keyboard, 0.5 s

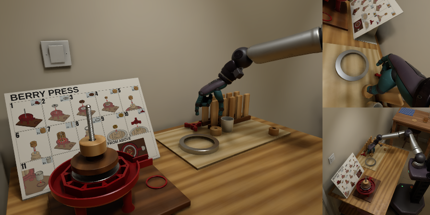R 177 282 851, 0 100 4, -99 0 15, 50, tips 15 2 125, 15 91 126, 6 43 74, -10 40 66, -21 39 59. Base. Camera 402, -1 29 96, 100 3 0

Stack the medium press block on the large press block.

> d29 f28 w29 i3 q2 l1
